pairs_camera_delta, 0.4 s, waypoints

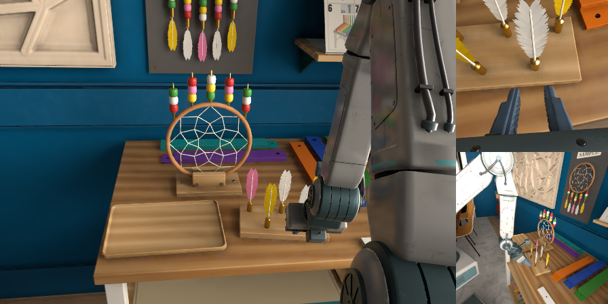R 168 170 818, -3 41 91, 100 5 1, 27. Base. Camera 590, 5 -88 -48

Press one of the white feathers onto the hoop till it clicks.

position x=+5 y=-2 z=+21 rotation rx=+0.0 ry=+0.0 rz=+0.1 | base forward=+0 left=+0 turn_left=+0.0
